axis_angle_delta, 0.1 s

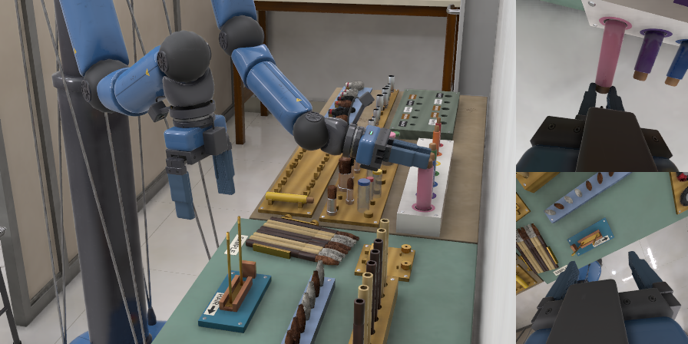R 520 -390 200, 12 0 -99, 0 -100 0, 94. L 687 77 139, 94 30 -17, -30 95 0, 23. Base. Camera 1201 -1242 704, -52 76 -39, 83 56 -2

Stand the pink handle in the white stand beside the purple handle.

right position: 0.0 0.0 0.0
left position: 0.0 0.0 -0.7; rotation: -0.10 0.81 -0.58 0.3; gripper: 0.0
base: 0.0 0.0 0.0
